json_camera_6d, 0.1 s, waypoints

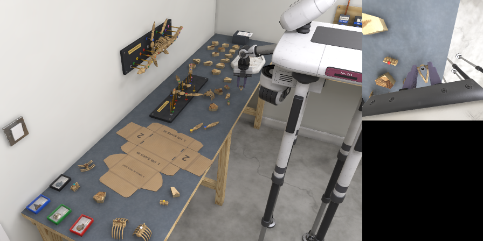R 379 -224 1992, 1 80 60, 98 10 -15, 27. Base. Camera 1062, -1 -80 -60
{"arm": {"position": [0.379, -0.224, 1.992], "rotation": [0.183, -0.588, 0.788, 0.983, 0.102, -0.152], "gripper": 0.027}, "base": [0.000, 0.000, 0.000]}

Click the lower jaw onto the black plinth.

{"arm": {"position": [0.379, -0.225, 1.992], "rotation": [0.183, -0.585, 0.790, 0.983, 0.100, -0.154], "gripper": 0.000}, "base": [0.000, 0.000, 0.000]}
